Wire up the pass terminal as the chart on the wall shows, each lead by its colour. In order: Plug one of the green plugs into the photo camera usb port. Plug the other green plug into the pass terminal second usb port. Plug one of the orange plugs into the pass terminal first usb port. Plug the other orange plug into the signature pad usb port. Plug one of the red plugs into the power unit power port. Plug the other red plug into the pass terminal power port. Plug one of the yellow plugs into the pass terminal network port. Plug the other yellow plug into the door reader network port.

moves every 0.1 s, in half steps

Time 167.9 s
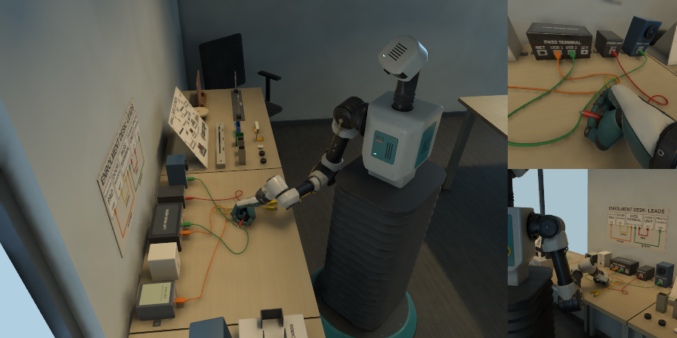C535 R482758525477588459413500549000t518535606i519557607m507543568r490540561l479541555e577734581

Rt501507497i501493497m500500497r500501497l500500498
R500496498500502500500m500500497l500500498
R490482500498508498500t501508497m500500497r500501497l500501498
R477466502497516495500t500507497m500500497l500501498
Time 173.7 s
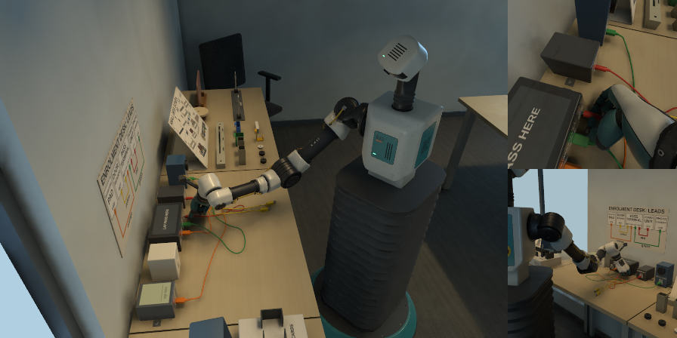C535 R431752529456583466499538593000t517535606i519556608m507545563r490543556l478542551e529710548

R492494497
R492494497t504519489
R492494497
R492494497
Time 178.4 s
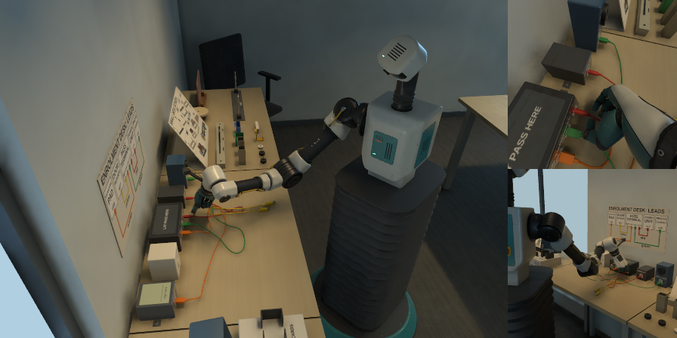C535 R435744530456583466499538593007t517531606i518563607m507543574r490540565l479539559e530713551

Rt500486514i497517515
Rt500472518i497533517
Rt500464513i499536509
Rt498471504
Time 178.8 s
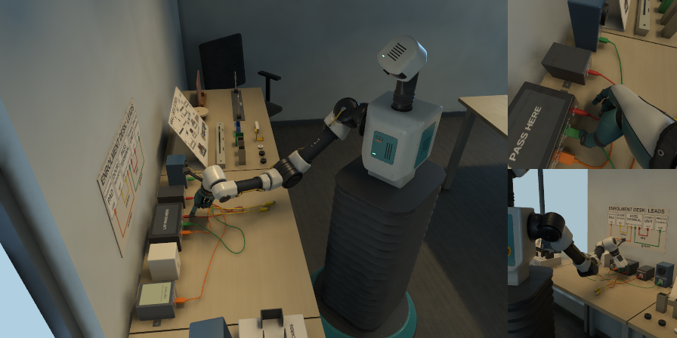C535 R435744530456583466499538593049t518505624i515595625m507543574r490540566l479539559e530713551

Rt498483499i501511498
Rt497493498
Rt499497499
hold
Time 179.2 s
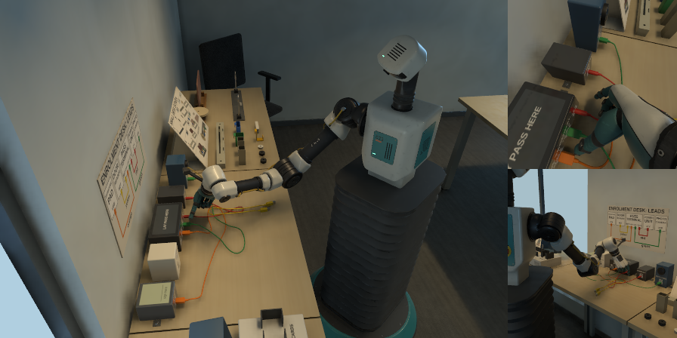C535 R435744530456583466499538593071t515488623i515606623m507543574r490540566l479539559e530713551

hold
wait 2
R518490503t500513502i500488502
R534484504t500517502i500481502
R548482505t500516501
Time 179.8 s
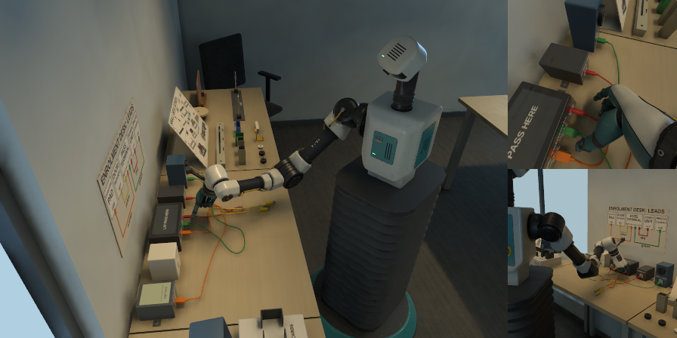C535 R439743530456583466499538593057t515497625i515595625m507543574r490540566l479539559e532715553

R554482506t500511500i500488500
R556486506t499511500i499488500
R548492505t499514500i499488500
R528496501t500512500i500488500
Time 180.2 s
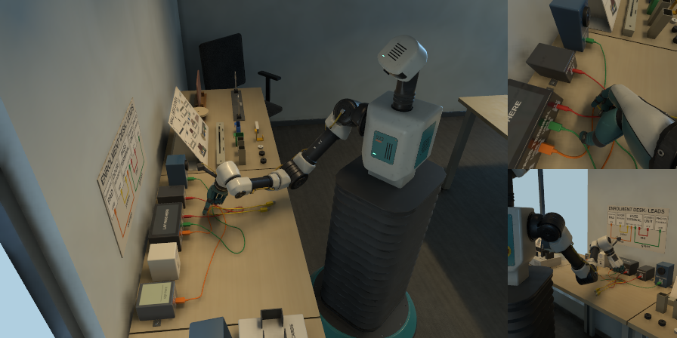C535 R449740531456583466499538593033t515512625i515579626m507543574r490540566l479539559e538720558

R510496500t500510500i500487500
Rt500509500i500487500
R502496500t500509500i500494500
Ri500497500
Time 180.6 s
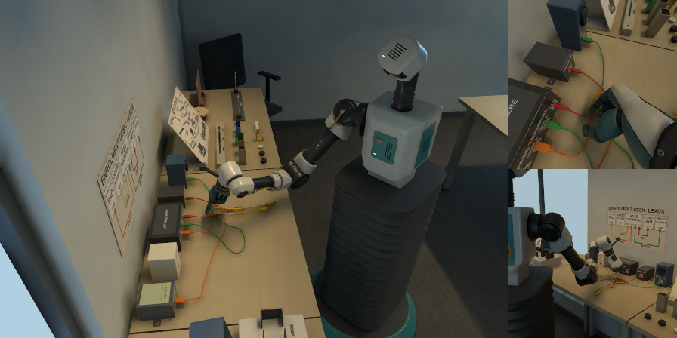C535 R450740531456583466499538593014t515525625i515565626m507543574r490540566l479539559e538720559

Rt501505499i501493499m500500499
Rt500504500i500497500m500501500
Rt500505499i501494499
Rt500502500i500502500 B497497502
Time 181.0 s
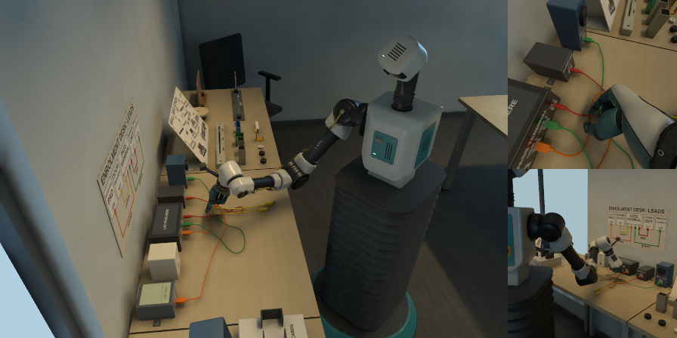C535 R450740531456583466499538593007t515530624i515561625m507544574r490540566l479539559e538720559

B492491506
B486484511
B481479515
B476474519
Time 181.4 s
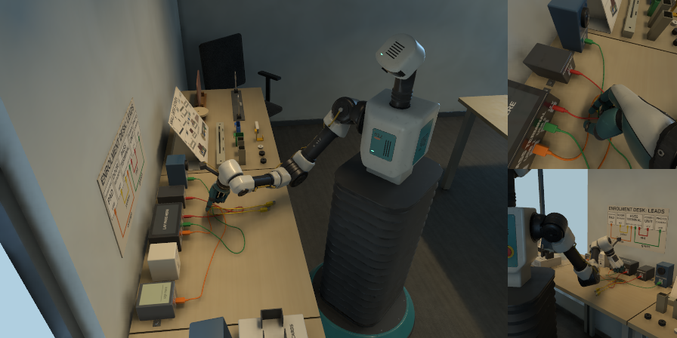C535 R450740534457583464496538593007t515531624i516562625m507544574r490540566l479539559e537720565

B472470521
B471468523
B470466524
B470466524
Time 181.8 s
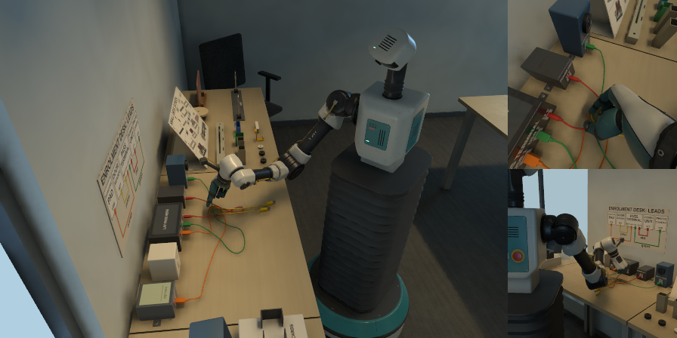C535 R450740541460583461490538592007t515531624i516562625m507544574r490540566l479539559e535720577

B471468522
B473470521
B476474519
B481479515
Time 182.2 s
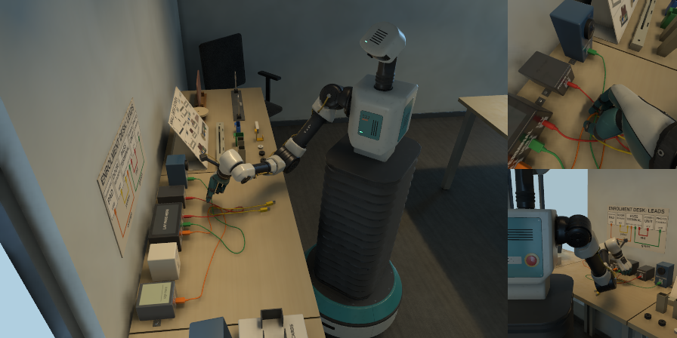C535 R449740547462583459484538591007t515531624i516562625m507544574r490540566l479539559e531720588

B486485510
B492491506
hold
hold
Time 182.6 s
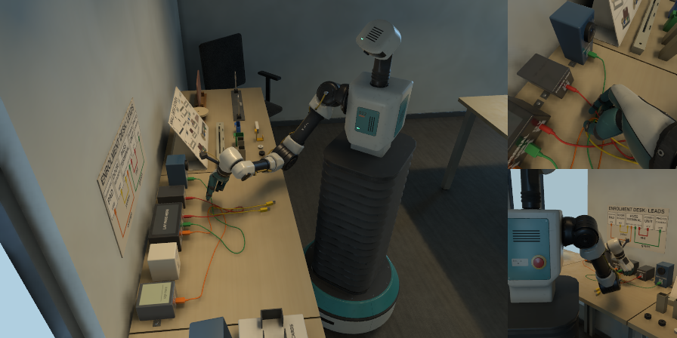C535 R449740549463583458482538591007t515531624i516562625m507544574r490540566l479539559e530721592

hold
hold
hold
hold
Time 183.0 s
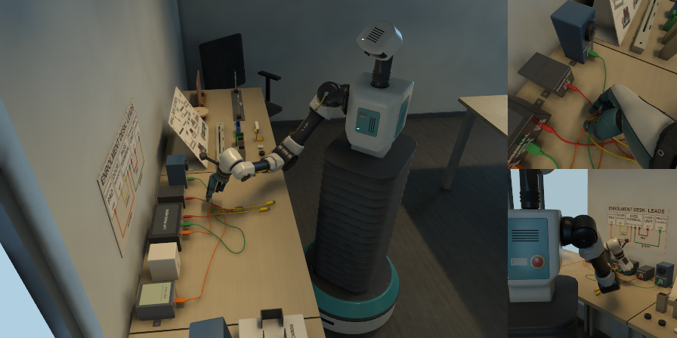C535 R449740549463583458482538591007t515531624i516562625m507544574r490540566l479539559e530720592

hold
hold
R508494497503486493500
R512492492504472484500
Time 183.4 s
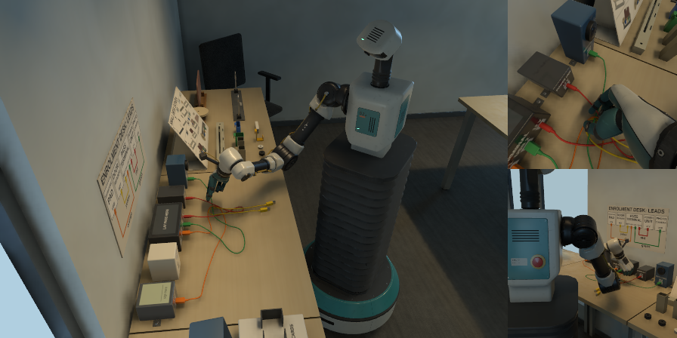C535 R449740549466584458479537590007t515531624i516562625m507544574r490540566l479539559e530720592

R514492490503466482500
R516494491503466482500
R516494491502466484500
R516494491502466484500
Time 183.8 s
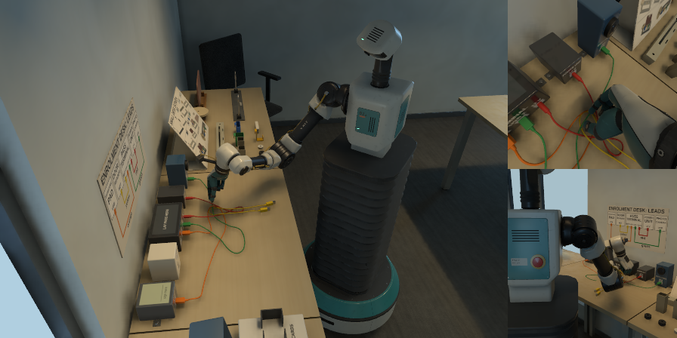C535 R453740546489588454463540584007t515531624i516562625m507544574r490540566l479539559e527718594

R521496491502466484500
R521496491499464485500
R520494493499464485500
R519494494499464485500
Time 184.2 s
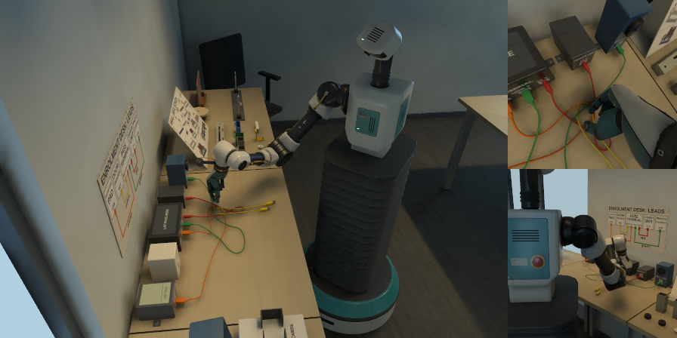C535 R457740544511588454447545572007t515531624i516562625m507544574r490540566l479539559e524717595

R522496493499464487500
R521496495497466486500
R523498496497466486500
R523498496494464487500
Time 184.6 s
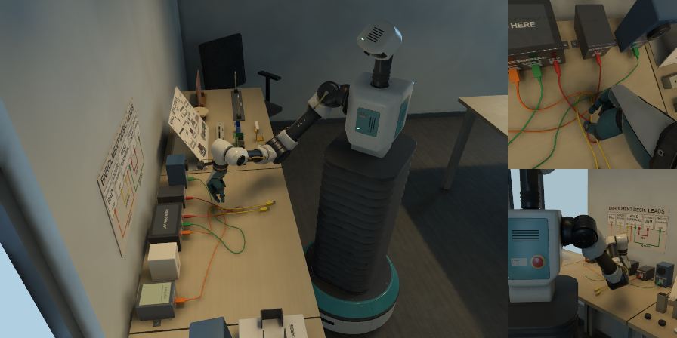C535 R462740543532585458435552556007t515531624i516562625m507544574r490540566l479539559e522715598

R522498498493464489500
R522496498493464489500
R523496496493464489500
R522498498492464488500
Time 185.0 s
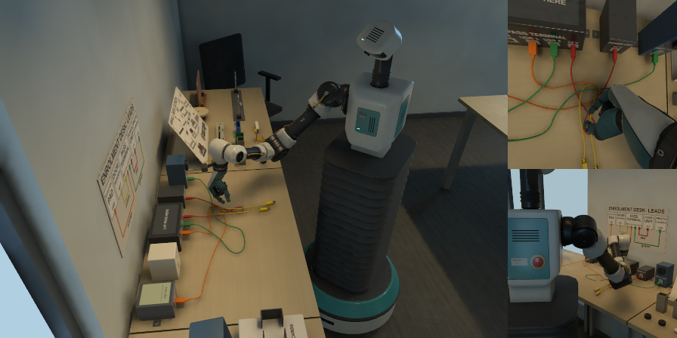C535 R467740542549580465428560535007t515531624i516562625m507544574r490540566l479539559e521714600

R524498498491464490500
R523498500491466490500
R523498500488466491500
R523498500488466491500
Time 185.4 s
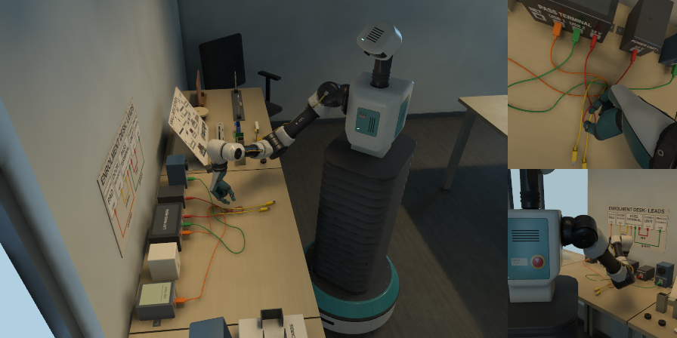C535 R472740542563573474427567511007t515531624i516562625m507544574r490540566l479539559e519713604

R523498500486464491500
R521498501486464492500
R521498501485466494500
R521498501483466494500
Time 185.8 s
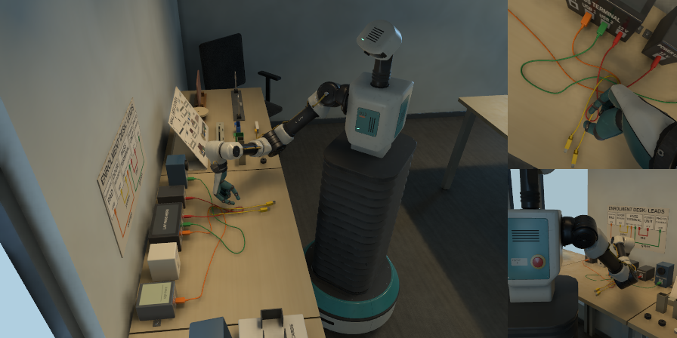C535 R477740543572567485431571485007t515531624i516562625m507544574r490540566l479539559e518712607

R523498502483466494500
R521498501483466494500
R521498501482468495500
R520498503480468497500
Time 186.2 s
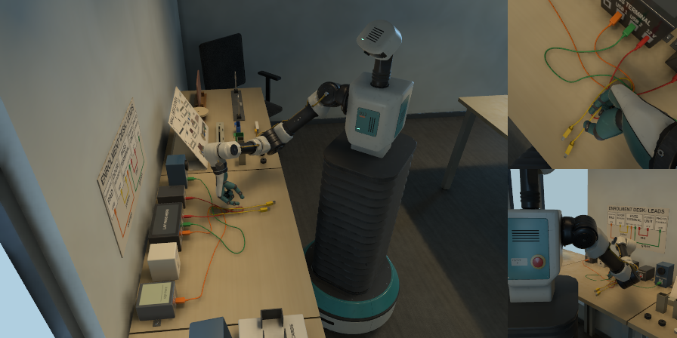C535 R481740543577563495441570460007t515531624i516562625m507544574r490540566l479539559e517711609

R519498505478468496500
R518498503478470496500
R518498503477470498500
R518498503477470498500
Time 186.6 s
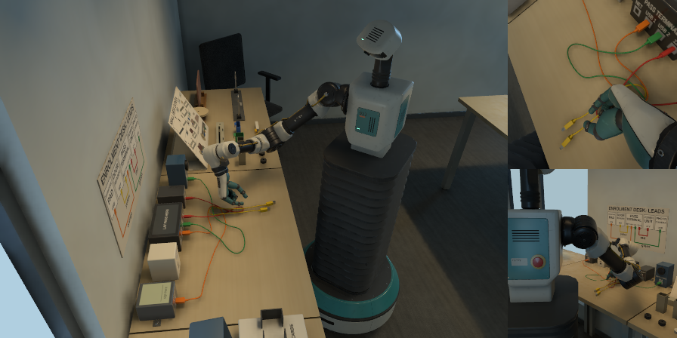C535 R485741544579561504454562437007t515531624i516562625m507544574r490540566l479539559e517710612

R516498504477470498500
R516498504475472499500
R516498504474472501500
R516498504474472501500
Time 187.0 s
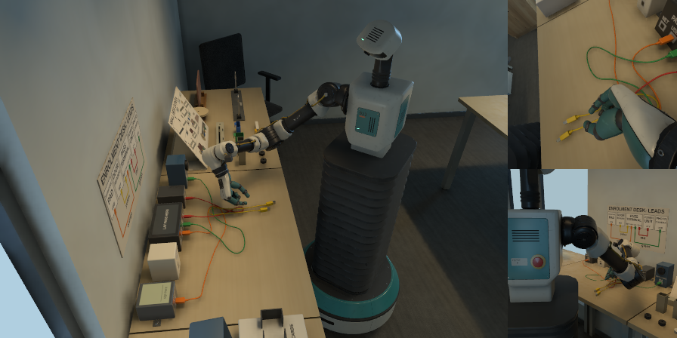C535 R488741545578562510470550418007t515531624i516562625m507544574r490540566l479539559e516709614

R515498501472474500500
R515498501472476500500
R512498502471476502500
R512500502471476504500
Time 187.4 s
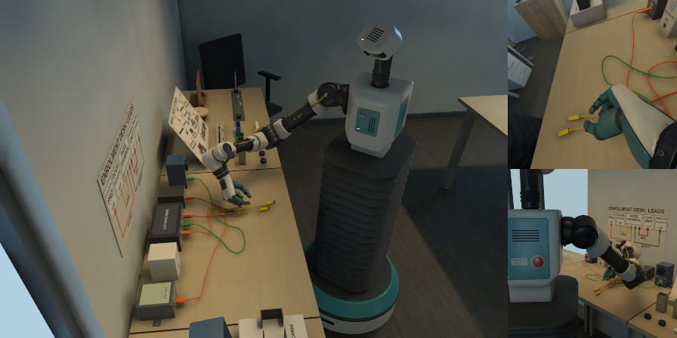C535 R490741545575565511487531406007t515531624i516562625m507544574r490540566l479539559e516708616

R512500502469476503500
R513500501469478503500
R511500500469480503500
R511500500469480503500
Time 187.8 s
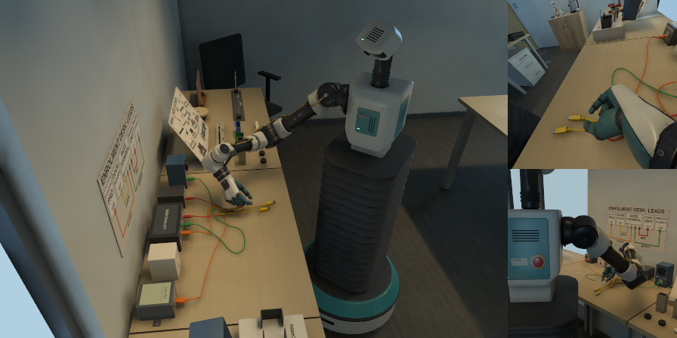C535 R492742545571570508503509400007t515531624i516562625m507544574r490540566l479539559e516708617

R509500499468480505500
R509502499466482506500
R509508499468484505500
R506512500473488505500
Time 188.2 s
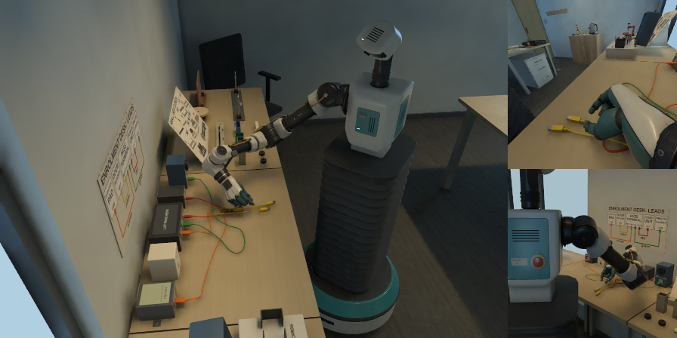C535 R493744545568574500517485403007t515531624i516562625m507544574r490540566l479539559e516708617

R504506500481492504500
hold
hold
hold
hold
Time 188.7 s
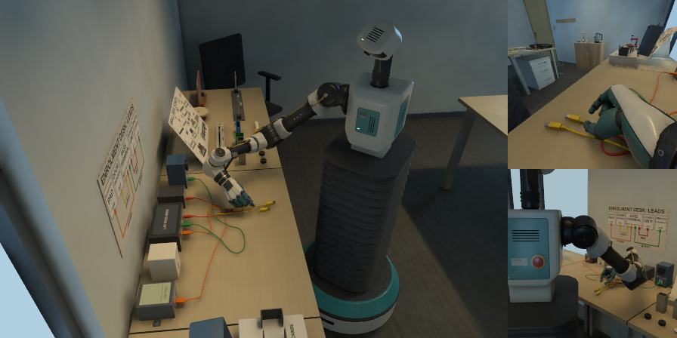C535 R493745545566575496520477405007t515531624i516562625m507544574r490540566l479539559e517709617

R519502505
R534510511
R538514512502502501500
R534514511
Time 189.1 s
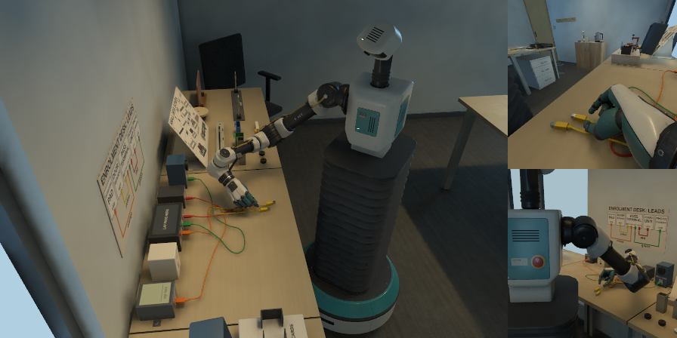C535 R498748546566575497520478404007t515531624i516562625m507544574r490540566l479539559e519710622

R527514508
R518514505
R510512502
R504510500498500499500
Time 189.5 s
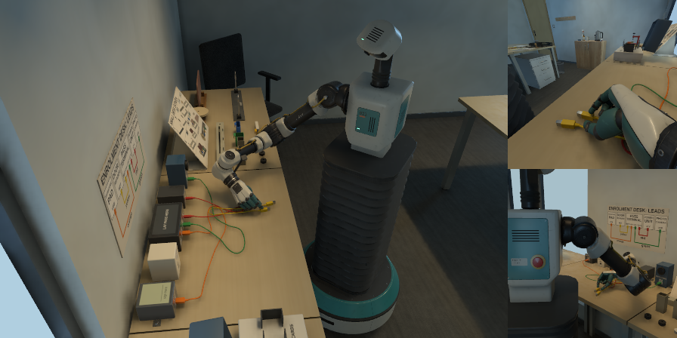C535 R502751547566575496519478404007t515531624i516562625m507544574r490540566l479539559e521711625

R503504497496500499500
R504504495496500499500
R504504491496500499500i499501501
R504502491
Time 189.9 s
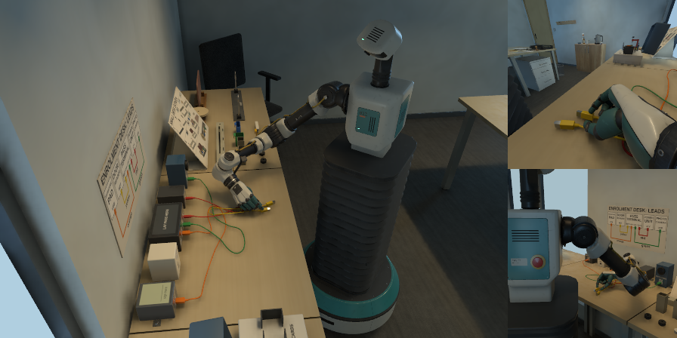C535 R502752546567574494519475405008t515531624i516564626m507544574r490540566l479539559e521712624

R505500491502500501500i499499500
R506500489506500502500
R504500489509500504500
R504500489514500503500i500498499
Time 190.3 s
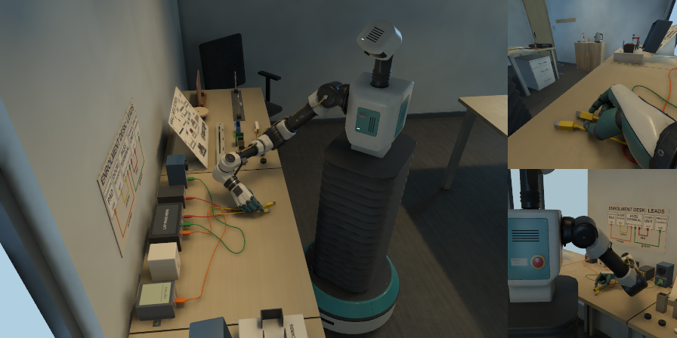C535 R503752544567575496519478404007t515531624i515564626m507544574r490540566l479539559e522713621

R504502489516500504500
R504502489518500505500
R505502491519500505500
R505502491519500505500t500503500i500498500
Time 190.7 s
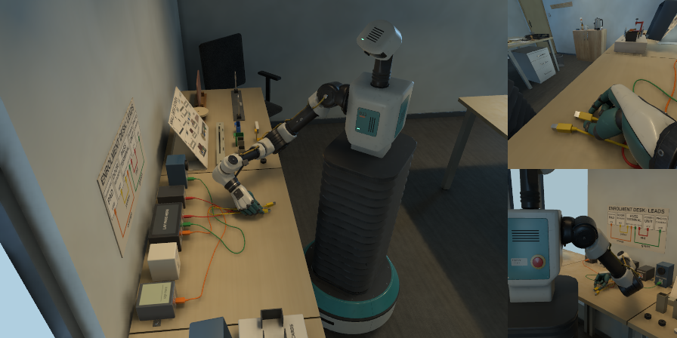C535 R503753542565576506520491402006t515531624i515562625m507544574r490540566l479539559e523715616

R505500493519500505500t500507498i501494498m500499498r500501498l500500498
R504500495518500505500t500508498i501493498m500500497r500500497l501500497
Rt499503499i500498499m500500497
R503498499504500501500i500498500m500500497r500500497l501500498
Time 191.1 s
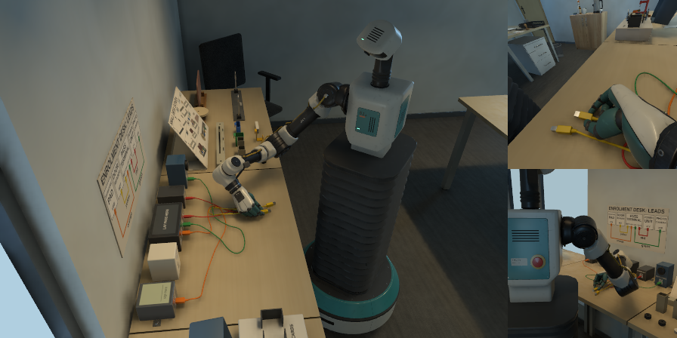C535 R503754541563576515519503402003t516534624i516560625m507544572r490540563l479539557e524717612

R502498501m500500497l500501498
Rt500506499i501495499m500500497r500501498
Rt501509498i501492498m500500497r500500497l500500498
Rt501511497i501491497m500500497r500500497l500500498
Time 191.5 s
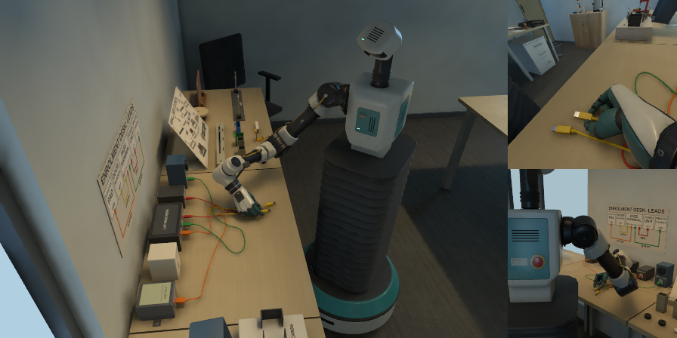C535 R503754541563576515519503402003t516534624i516560625m507544568r490541561l479540555e524717612

Rt501512496i502489496m500500497
Rt501513495i502487495m500500497r500501498l500501498
Rt501511496i502489496m500500497l500501498
Rt501506498i501494498m500500497r500501498
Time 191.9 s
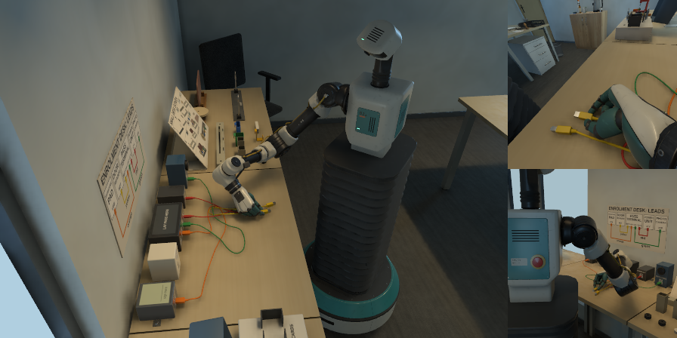C535 R503754541563576515519503402002t516534624i516559625m507544565r490541558l478541552e524717612

R502490501500504500500t501509498i501492498m500501498l500501499
R501474498500512500500t501511497i501490497r499501499l500501499
R499464497499520502500t501509497i501491497
R497466497499530502500t500505499i501494498r499502499
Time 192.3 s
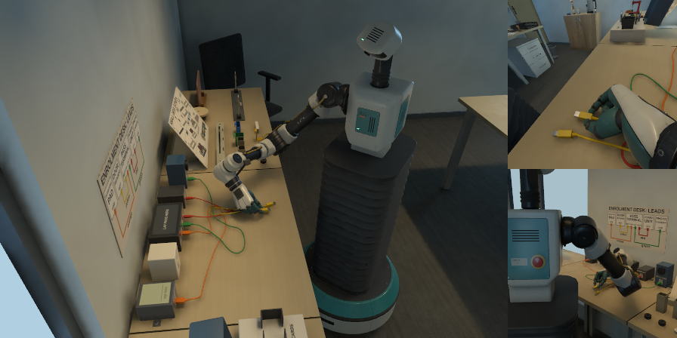C535 R503750540564577510512503401003t516535624i516560625m507545563r490542556l478542551e523715617

R498474495500534500500i501493498
R498478495500536500500t500506498r500501500
R496480494500536500500t501506498i501495498
R496482494500536500500t501507498i501494498
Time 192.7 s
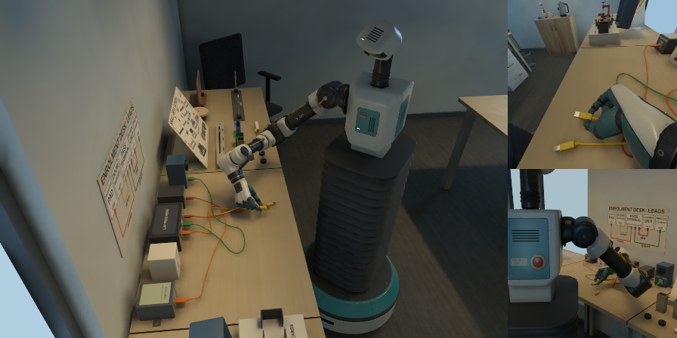C535 R502746539564577494486504401004t516534624i516560625m507545563r490543556l478542551e523711629

R498484495500536500500t501505498
R498486495499536502500t500505499m500500501
R498488495499536502500l501499501
R498488495500536500500t500506498
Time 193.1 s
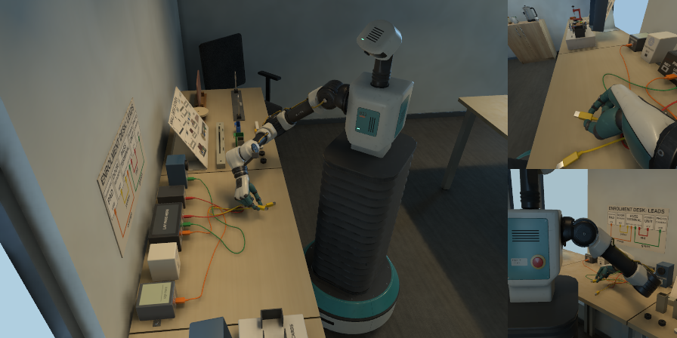C535 R500743537559577477460504408004t516534624i516560625m507545563r490543556l478542551e523706639

R500488494500536500500i501495498
R498490493502536501500i501494498
R498490493502534501500t501507498i501493498
R501490492500536500500t501506499i501494499
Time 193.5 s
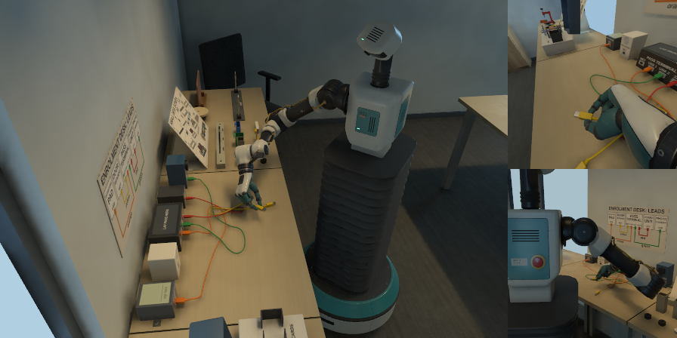C535 R499741535552577463438504422003t516534623i516560625m507545564r490543556l478541552e526706645

R501492492500536500500
R501494492500536500500t501507498i501492497
R498494493500536500500t500509498i501490497m500500499l500501499
R498494493500536500500t500507498i501491497
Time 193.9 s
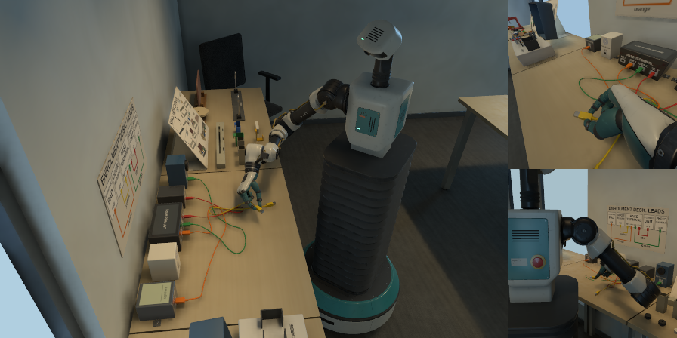C535 R498740533540577451420504441003t516534624i516560625m507545563r490543556l478541551e535713644

R499496491501536503500t500505498i501494498
R501498492501534503500t501507498i501492498
R500500494500526500500t501509497i501491497
R501500496500512500500t501508498i501492498
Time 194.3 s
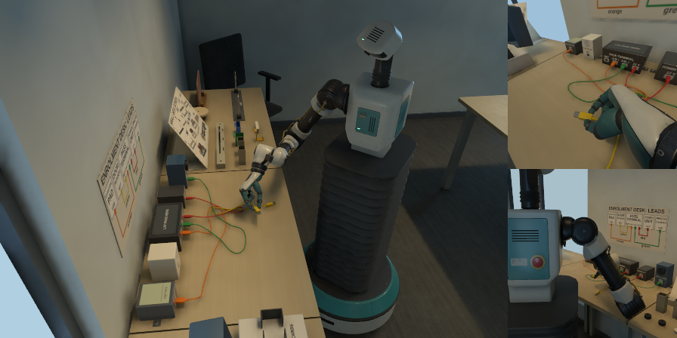C535 R497740532527577443408504461003t516534624i516560625m507545563r490543556l478542551e546724637

Rt501506499i501494498
hold
hold
Rm499500501l500499501
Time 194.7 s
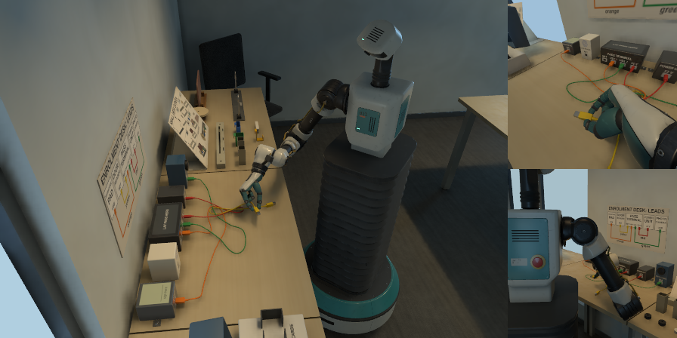C535 R497740532527577443407504462004t516534624i516560625m507545563r490543556l478542551e547725636

hold
R501498496
hold
R501498496
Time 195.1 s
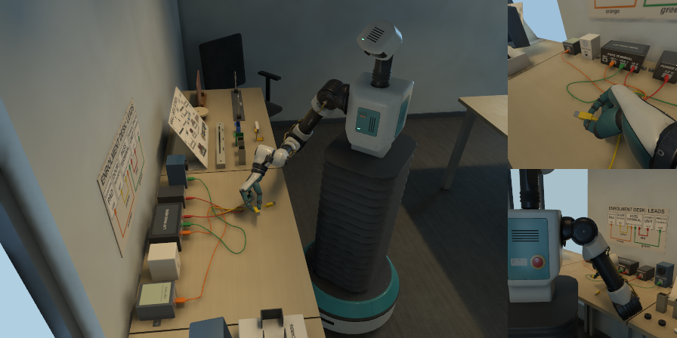C535 R497741531527578443407504462004t516534624i516560625m506545563r490543556l478541552e548725636

hold
hold
hold
B507502507
B518505518
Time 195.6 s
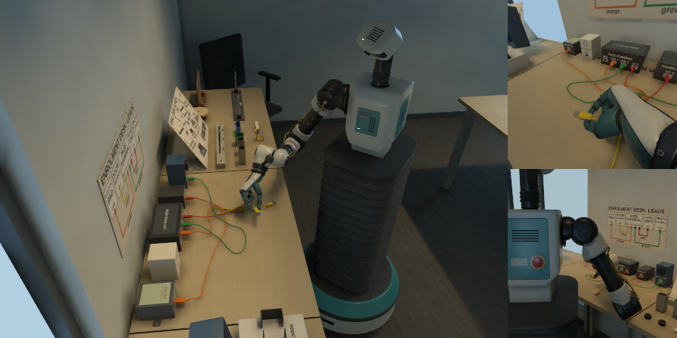C535 R497740530527577443408504462004t516534624i516560625m506545563r490543556l478541552e547725634

B529508529
B537511537
B541512541
B540512540
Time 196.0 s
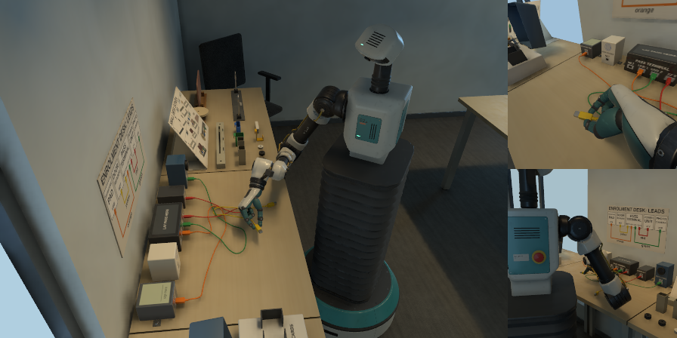C535 R498741502533577446412504453003t516534624i516560625m506545563r490543556l478541552e538726611

B534510534
B524507524
B511503512
hold
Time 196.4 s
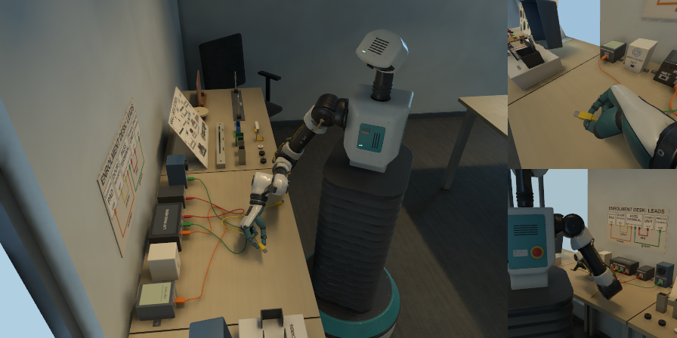C535 R501741483537578449416504446004t516534624i516560625m506545563r490543556l478541552e532725596

hold
hold
hold
hold
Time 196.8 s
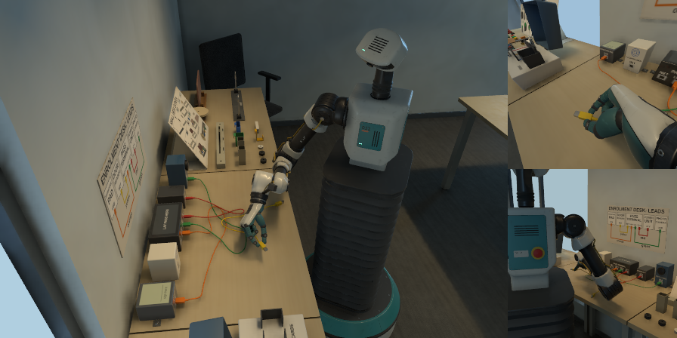C535 R502740484537577448416504446004t516534624i516560625m506545563r490543556l478541552e532725595

hold
hold
hold
R491494504500512500500
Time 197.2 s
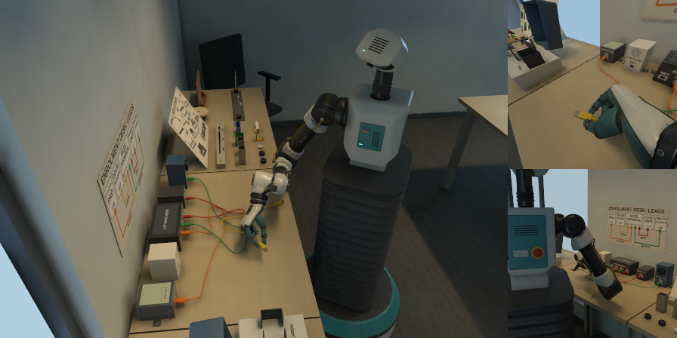C535 R502740484537577448416504446004t516534624i516560625m506545563r490543556l478541552e532725595

R480492506500526500500
R474494508500534500500
R474496508500536500500t500507498i501493498
R474498508500538500500t500509497i501491497
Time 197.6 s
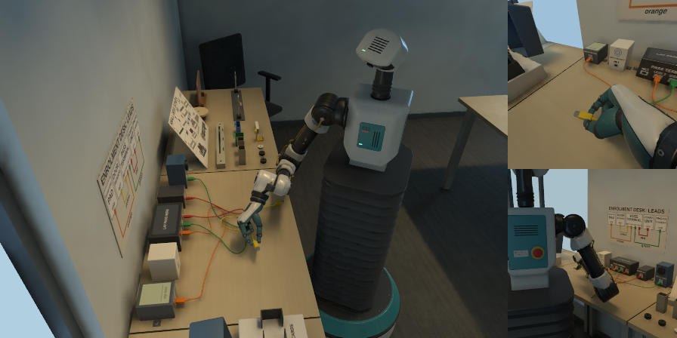C535 R496740485525577441406504466003t516534624i516560625m506545563r490543556l478541552e537728593

R474500508501538503500t500510497i501490497m500500499l501501499
R474500508502538501500t501512496i502488496
R475498506500538500500t501513495i502486495
R473500507500538500500t501515495i503485494
